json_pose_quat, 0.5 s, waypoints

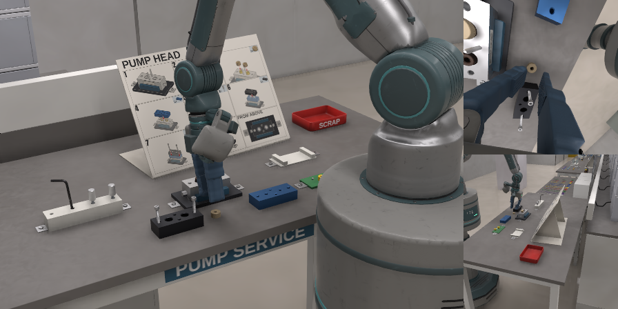R 352 262 57, -21 -4 -98, -96 -20 22, 26. Base. Camera -852 577 675, 88 -26 -39, -29 -95 -3
{"arm": {"position": [0.352, 0.262, 0.057], "rotation": [0.082, 0.771, -0.628, -0.071], "gripper": 0.026}, "base": [0.000, 0.000, 0.000]}

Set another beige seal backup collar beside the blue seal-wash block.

{"arm": {"position": [0.428, 0.237, 0.106], "rotation": [0.087, 0.771, -0.627, -0.071], "gripper": 0.038}}
